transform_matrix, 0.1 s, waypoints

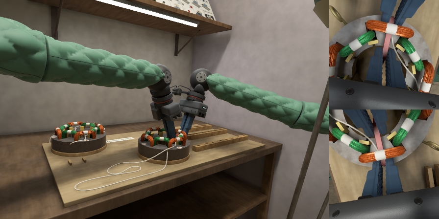R 618 27 919, -7 34 -94, 98 20 0, 7. L 606 85 918, 6 -32 -94, -98 -19 0, 7. Base. Camera -12 406 1115, 89 -42 -15, -42 -91 6
right matrix: -0.185 0.980 -0.070 0.618 0.921 0.198 0.337 0.027 0.344 -0.002 -0.939 0.919; gripper: 0.007
left matrix: 0.180 -0.981 0.065 0.606 -0.926 -0.192 -0.325 0.085 0.331 -0.001 -0.944 0.918; gripper: 0.007
base: 0.000 0.000 0.000

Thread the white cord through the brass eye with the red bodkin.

right matrix: -0.179 0.982 -0.065 0.618 0.924 0.190 0.331 0.027 0.337 -0.001 -0.941 0.919; gripper: 0.000
left matrix: 0.181 -0.981 0.065 0.606 -0.926 -0.193 -0.325 0.086 0.331 -0.001 -0.944 0.918; gripper: 0.020
base: 0.000 0.000 -0.001
